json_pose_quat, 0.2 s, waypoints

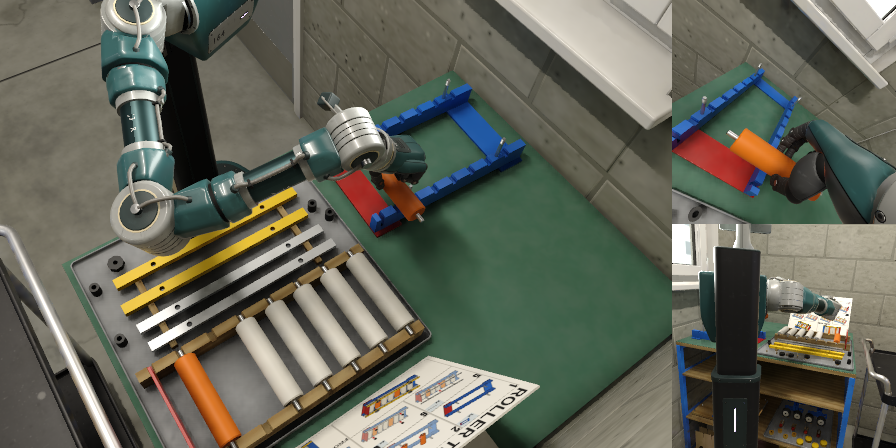R 526 -62 150, 0 2 -100, 40 92 2, 31, tips 15 25 124, 24 70 125, 6 70 125, -10 42 56, -22 41 51. Base. Camera 746 -657 1013, -25 45 -86, 83 55 5
{"arm": {"position": [0.526, -0.062, 0.150], "rotation": [0.001, -0.204, -0.979, -0.008], "gripper": 0.031, "thumb": [0.015, 0.025, 0.124], "index": [0.024, 0.070, 0.125], "middle": [0.006, 0.070, 0.125], "ring": [-0.010, 0.042, 0.056], "little": [-0.022, 0.041, 0.051]}, "base": [0.000, 0.000, 0.000]}

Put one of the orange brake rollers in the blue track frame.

{"arm": {"position": [0.529, -0.008, 0.151], "rotation": [0.002, -0.208, -0.978, -0.009], "gripper": 0.016, "thumb": [0.018, 0.058, 0.111], "index": [0.022, 0.052, 0.120], "middle": [0.005, 0.053, 0.119], "ring": [-0.011, 0.042, 0.057], "little": [-0.021, 0.041, 0.051]}}
